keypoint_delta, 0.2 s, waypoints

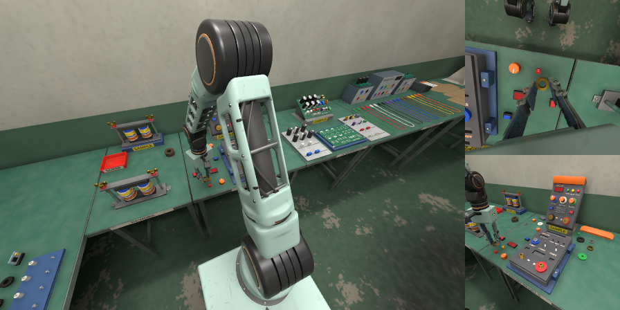R -136 617 447, 0 100 -1, -71 -1 -70, 30. Base. Camera 681, 0 72 69, 100 0 0

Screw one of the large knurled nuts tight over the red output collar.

R539483513486501495514501506
